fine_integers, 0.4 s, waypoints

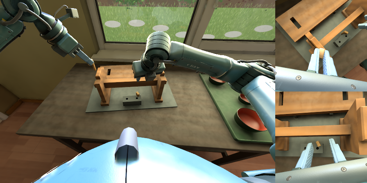R 472 -58 173, 47 10 -88, 19 -98 -1, 40. L 499 166 255, 28 -37 -89, -79 -61 1, 11. Base. Camera 109 -6 478, 68 -5 -73, -7 -100 0
47219,-5787,17268,-29776,-2885,-7558,3981,49916,16602,25481,25641,-12644,6238,1068,0,0,0

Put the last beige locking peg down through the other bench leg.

46258,-5215,13768,-29255,-4521,-7337,3381,51095,19023,23981,22842,-16265,5663,0,-9,15,2
